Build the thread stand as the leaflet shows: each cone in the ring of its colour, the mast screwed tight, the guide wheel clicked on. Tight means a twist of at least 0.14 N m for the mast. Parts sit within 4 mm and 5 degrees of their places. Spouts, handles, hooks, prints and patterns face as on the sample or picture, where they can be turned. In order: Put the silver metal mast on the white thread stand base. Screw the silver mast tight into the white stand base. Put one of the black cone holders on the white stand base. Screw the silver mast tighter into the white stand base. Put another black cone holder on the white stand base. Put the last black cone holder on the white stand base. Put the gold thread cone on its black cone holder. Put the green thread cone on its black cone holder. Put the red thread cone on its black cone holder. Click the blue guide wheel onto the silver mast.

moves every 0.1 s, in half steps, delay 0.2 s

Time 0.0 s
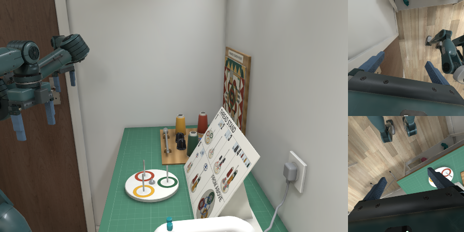C520 R403577438500600500526500597110e379534367 L369584590501600501474501403110e407529524

hold
B503502501
B512506502
B525512504
B537517506
B547522508
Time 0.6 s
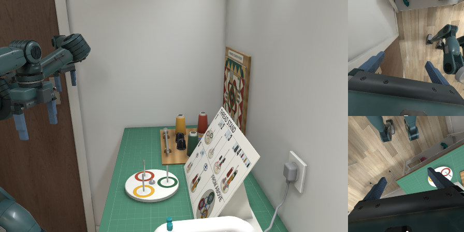C520 R406577439501600500525500597110e382534367 L371584590501600501474501403110e409529525

B553526509
B557528509
B558528509
B557527510
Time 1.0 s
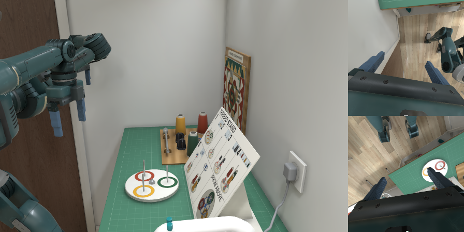C520 R431577446500600500523500597110e410534374 L393584597501600501477501403110e433528533

B553526509
B546522508
B535517506
B524512504
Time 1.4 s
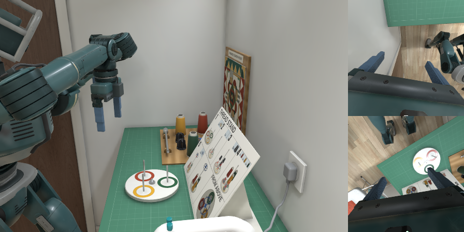C520 R454577453500600500520500598110e431534380 L412584603500600501479501402110e450529539

B512506502
hold
hold
hold
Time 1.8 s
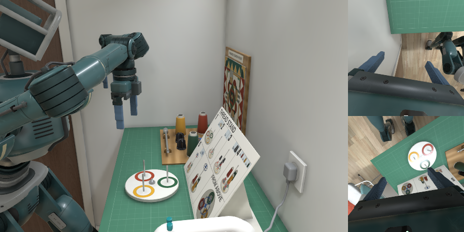C520 R464577456500600500519500598110e444535384 L420584606500600500480500402110e462529543

hold
hold
hold
L503496499503500504460
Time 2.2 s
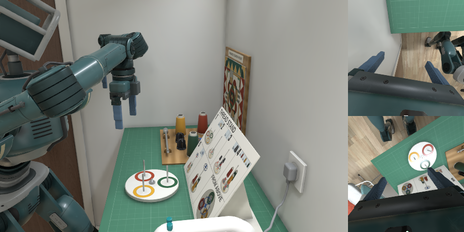C520 R463577456500600500519500598110e444535384 L419584605500600501480501402110e461529543

L506490497504502509460
L513478493506504519460
L519470490508504527460
L524462488512506533460
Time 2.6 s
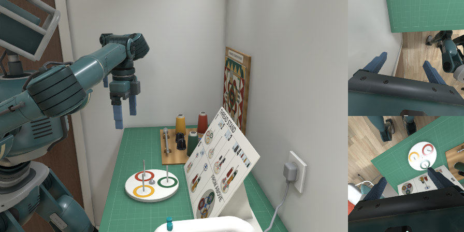C520 R463577456500600500519500598110e444534384 L420583605496600502479502402093e462529541

L524458488512506536460
L524456488514506537463
L525458486512506536500
L527456487512506536500
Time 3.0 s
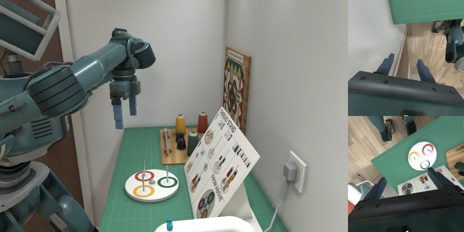C520 R463577456500600500519500598110e444534384 L425574603473595511475504403057e469537531

L527454487512506536500
L527454487514506537500
L527454487513506539500
L529454488512506538500
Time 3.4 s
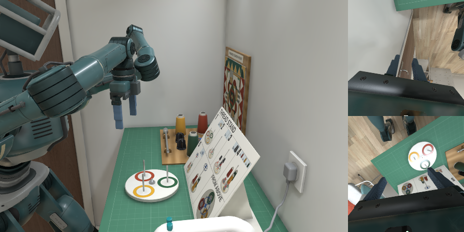C520 R463577456500600500519500598110e444534384 L430565600450584522469506405034e474548521

L529454488512506536500
L528452486512506536500
L530450486514506537500
L530452486512506536500
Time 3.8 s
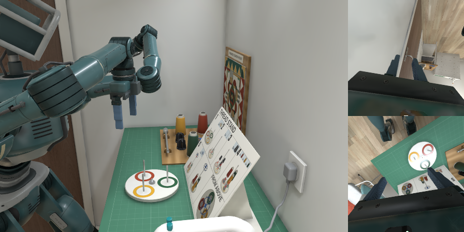C520 R463577456500600500519500598110e444534384 L436556597430564532463506407034e476557516

L530452486512506536500e500532484
L531450485512506538500e499532481
L533450486514506537500
L534450487514506537500
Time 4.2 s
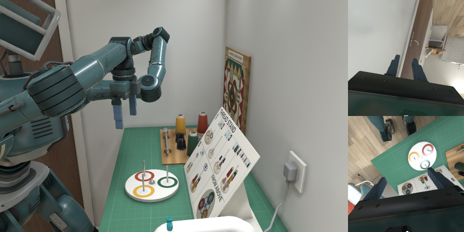C520 R463577456500600500519500598110e444534384 L443545594418541540458504409034e476565512

L534452487512506536500
L533450486512506538500
L534450484513506539500
L535450485514506537500
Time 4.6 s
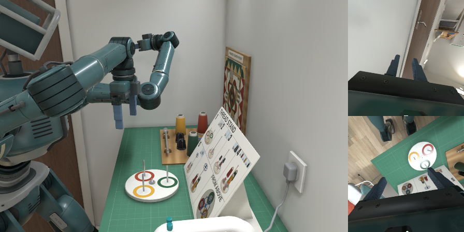C520 R463577456500600500519500598110e444534384 L450535591413514547453501412034e476572510

L537450486512506536500
L535450485512506536500
L536452483514506537500
L539450482513506539500
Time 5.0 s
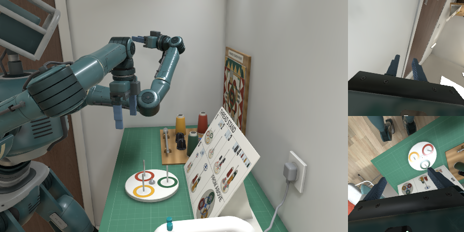C520 R463577456500600500519500598110e444534384 L457525588415486551449496414034e475579509

L540450485512506538500
L538450484512506536500
L539452482514506537500
L542452481514506537500e494524499
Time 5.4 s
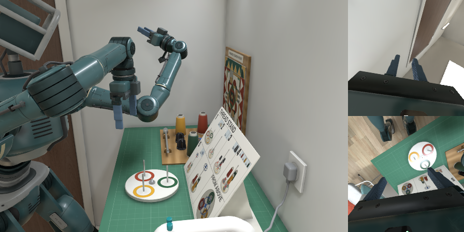C520 R463577456500600500519500598110e444534384 L466514585425459552447490416034e474585510

L542452481514506537500
L542452481514506537500
L542454481513506539500
L543456482512506538500
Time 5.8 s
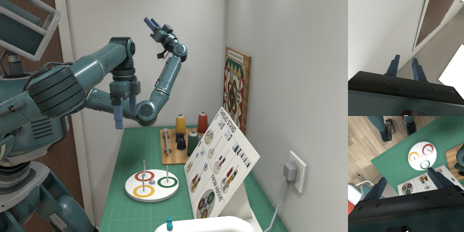C520 R463577456500600500519500598110e444535384 L474504581441436549447484417034e473590510

L542456481512506536500
L539458482513506534500
L535464485511504531500
L527472487507504524500
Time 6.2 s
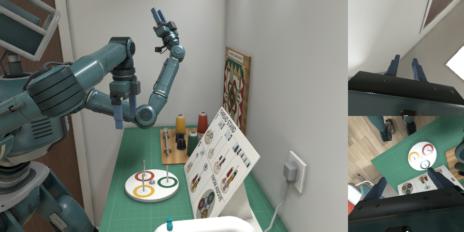C520 R463577456500600500519500598110e444535384 L483495577462419545448478417034e471594512

L517484493506502514500
L509492496503502506500
hold
hold
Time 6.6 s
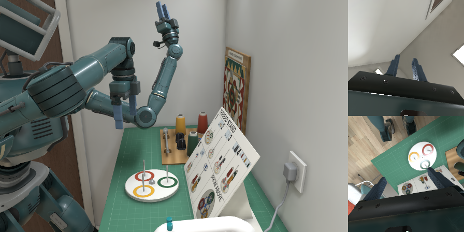C520 R463577456500600500519500598110e444535384 L488490575476412541450475417034e470596516

hold
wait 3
L497500501
hold
hold
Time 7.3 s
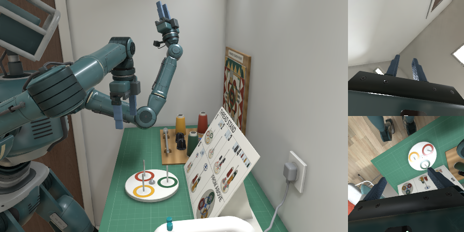C520 R463577456500600500519500598110e444535384 L488490575476412541450475417034e470596516

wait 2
L504500502500498504500
L507498504502498508500
L513496505504496514500e493514530
L522494505508496520500e489520546
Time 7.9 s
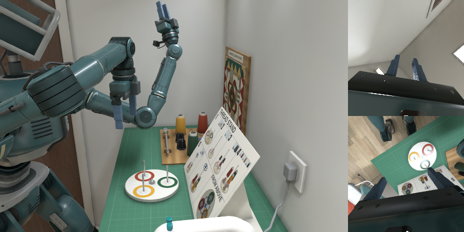C520 R463577456500600500519500598110e444535384 L488490575478411541451474417034e470597516

L529494504509494525500e483524557
L538496500513492532500e479526566
L548496494516490538500e472528578
L561500487521490545500e465526588
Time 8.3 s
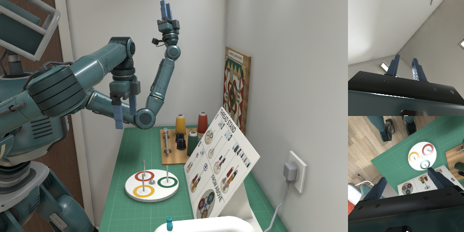C520 R463577456500600500519500598110e444534384 L493488576490407535458472414034e468600524

L571508477526488550500e456522595
L583520467532488555500e447516599
L594538455538488561500e442506600
L602558448544486566500e435498601
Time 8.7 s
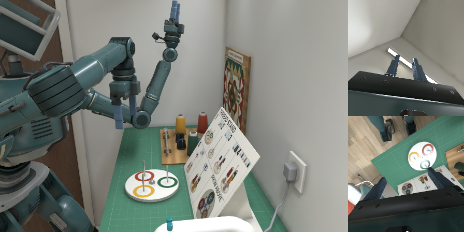C520 R463577456500600500519500598110e444535384 L506489572520404520474475407034e461605542

L606584441548486571500e430486601
L604610440552486573500e428474597
L607646430563488581500e422460599
L590668442564490580500e426450588
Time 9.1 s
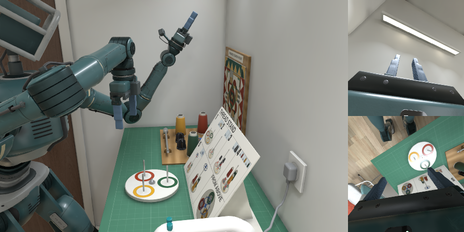C520 R463577456500600500519500598110e444535384 L526501563560420497490496401034e449606561

L565678455561492576500e433440575
L542690468561496576500e437432566
L518692483559498572500e446428555
L497686496555502568500e454426544
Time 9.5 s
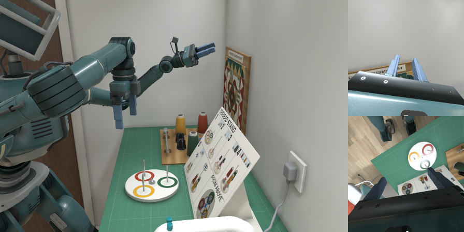C520 R463577456500600500519500598110e444534384 L543537551593472476487536407034e434597579

L480674508552504564500e462432532
L466656513546506558500e472436523
L458632519538506552500e477442517
L456608522533504545500e484446512
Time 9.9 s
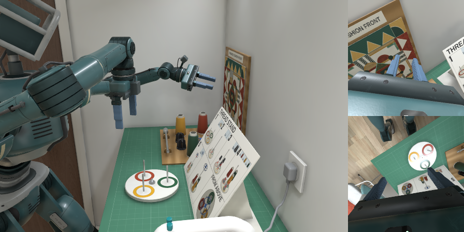C520 R463577456500600500519500598110e444534384 L542575550593528475463557427034e424582588

L458584519526504536500e489456508
L467556514518504526500e491474504
L478534511510502515500
L490516506505502507500
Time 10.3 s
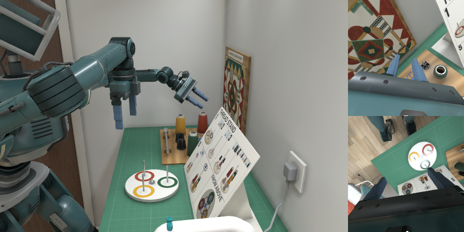C520 R463577456500600500519500598110e444535384 L533596554579558481443557441034e420571591

hold
hold
hold
R503496504500496500460 L493502505503500504500
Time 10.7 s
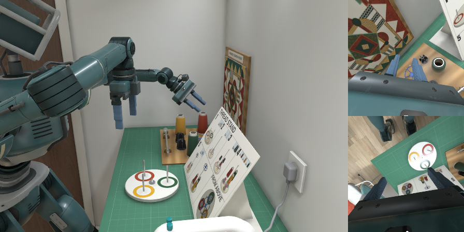C520 R463577456500600500519500598110e444534384 L531599555576563482440557444034e419569592

R506490510500490500460 L483508511505502507500
R510482519500480500460 L468514517511504513500
R515476526500470500460 L455516526516506520500
R518474530500464500460 L447516531521506525500
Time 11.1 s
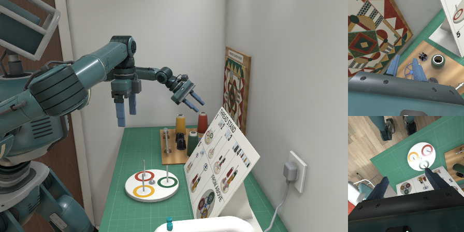C520 R464576458500600500514500599093e444534385 L529600557573566484437556446034e418564592

R520476531500462500460 L446518533523506528500
R520478531500460500465e495480538 L450520530525508529500
R520480531500460500500e493476539 L453520529525508529500
R520482531501460498500e497486539 L455520528523508528500
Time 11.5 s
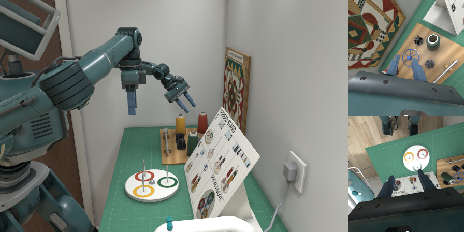C520 R467571464500600500488500599057e446534392 L518603563560580492426551457034e415548590

R520484531501460498500 L454522527523508528500
R522482530500460500500 L455524528525508529500
R521482529500460500500 L455522528525508529500
R522482532500460500500 L457524529525508529500
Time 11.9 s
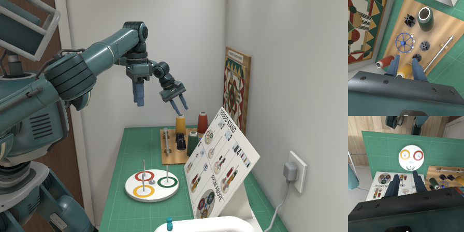C520 R472567470500600500460500592036e445531401 L509608568542591503414541470034e415543589

R522480532500460500500 L458526528523508528500
R523480533501464498500 L461528527524508527500
R524480531501466498500 L461530527526508528500e527478483
R517484523500476500500 L464536524525508529500e535480480
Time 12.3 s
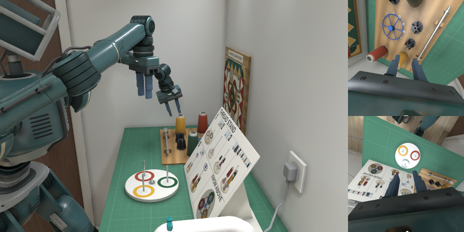C520 R477563478499600500434499575036e445531413 L499614575521596520405525483034e419538586

R510490515498484499500 L470542522523508528500e544488478
R505496507 L476550519523506526500
L481552515520506522500
R500500500 L489544508512504516500
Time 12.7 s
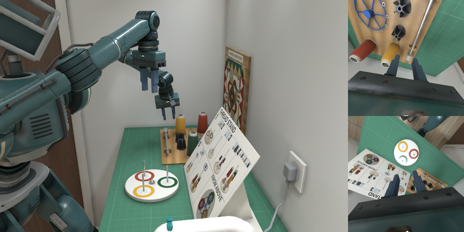C520 R479560481500600500424500566036e444531420 L493621579505594534401509491034e425535583

L494534503507502508500
L499520502
L500510500
L500504500
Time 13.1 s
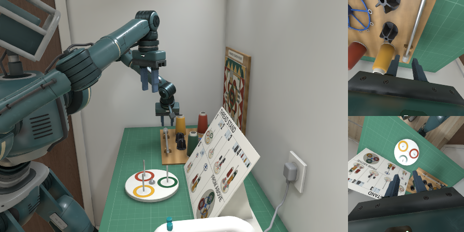C520 R479560481500600500424500566036e443531420 L491630581497590543400500493034e434537579

hold
hold
hold
L498498499504500500500
L498494499509500500500
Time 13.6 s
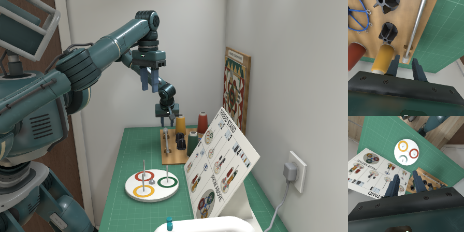C520 R479560481500600500425500566036e443531420 L491630581497591542400500493034e435537579

L496492498518498500500
L496490498524498502500
L495496497526498502500
L496506500521498502500
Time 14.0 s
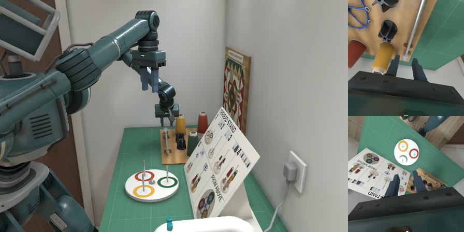C520 R479560481500600500425500566036e443531420 L490629580497586550400500493034e437536577

L496530498515498501500
L498550499511498501500
L500564500506500501500
L500562500504500500500
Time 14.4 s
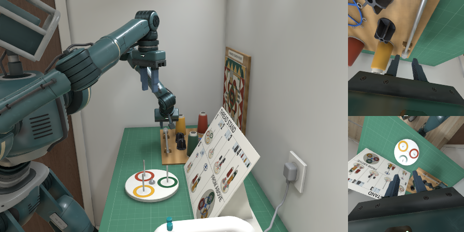C520 R479560481500600500425500566036e443531420 L489633580494578562400500491034e445535571

L498550499
L500534500500500500466
L500518500
L500508500
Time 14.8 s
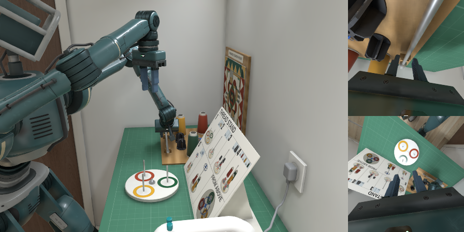C520 R479560481500600500425500566036e443531420 L489645580494576564400500491034e453542567

hold
hold
L500500500
hold
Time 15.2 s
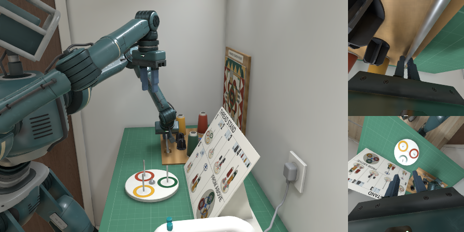C520 R479560481500600500425500566036e443531420 L489646580494576564400500491010e454543566

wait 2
L500488500
L501470498e487476502
L501440494496500498500e472460510
L502418488492500498500
L502412471482500500500
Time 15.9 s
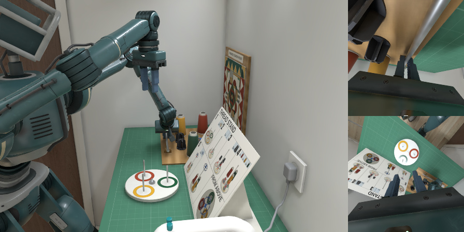C520 R479560481500600500425500566036e443531420 L489644580494577564400500491009e453541567

L506418455471500498500
L511432440465500497500
L513446432462500498500
L515460424462500498500
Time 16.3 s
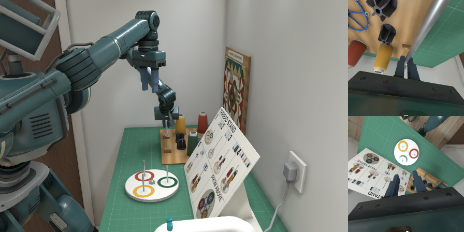C520 R479560481500600500425500566036e443530420 L490627574495585553400500491009e441532572

L517470418461500497500
L517482414461500497500
L514490410461500497500
L510498410461502497500
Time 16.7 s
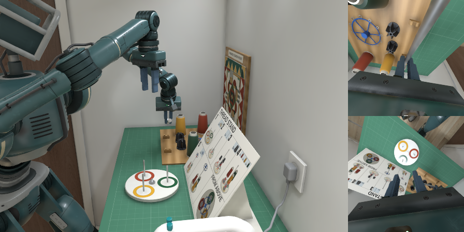C520 R479560481500600500425500566036e443530420 L493618559497596528400499492009e435532576

L506500408459502496500
L500502407459500496500
L495502407461500497500
L490502408461500497500
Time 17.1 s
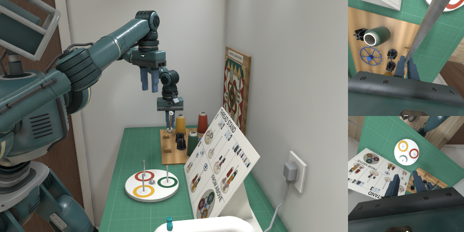C520 R479560481500600500425500566036e443530420 L495617540499600499400499493009e436536578

L485502408459500496500
L481500408459500496500
L477498408458500498500
L473494411460500499500
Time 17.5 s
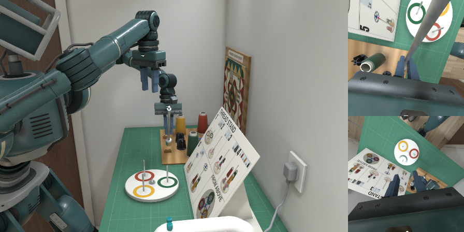C520 R479560481500600500425500566036e443530420 L493617518502594467400500493009e436543581

L469492413459502496500
L465490413459502496500
L460488413461500497500
L456490413464500499500
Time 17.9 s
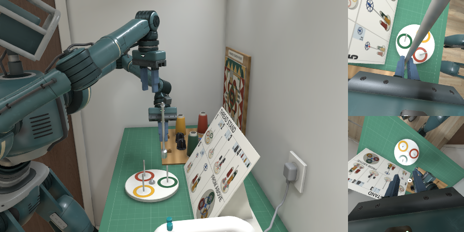C520 R479560481500600500425500566036e443530420 L489616502504583445400500493009e435547582

L455494419471500498500
L466502441482500500500
L478510465491500500500
L490512485
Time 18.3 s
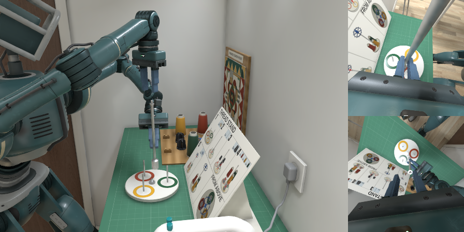C520 R479560481500600500425500566036e443530420 L480614484505567426400500493009e437551583

L496510495
L500506500
L500504500
hold
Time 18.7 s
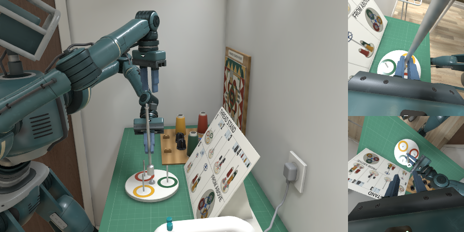C520 R479560481500600500425500566036e443530420 L478617480505564424400500493009e439551581

hold
hold
R500508500 L501502498
R499520497 L504504497
R497530496 L505506496
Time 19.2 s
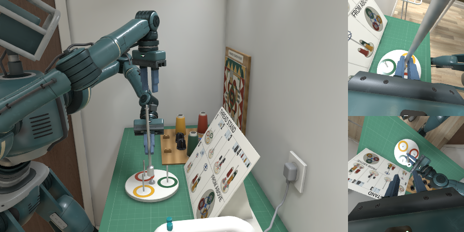C520 R479560481500600500425500566036e443530420 L478617480505564424400500493009e440551581

R498536495 L505506496
R497532496 L501506498
R499526497 L500506500
L500504500
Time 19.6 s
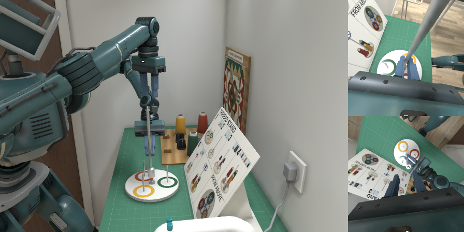C520 R479566481500600500425500566036e445533417 L478619479505564424400500493009e441552580

R498504499 L500502500
hold
L500500500
R500500500
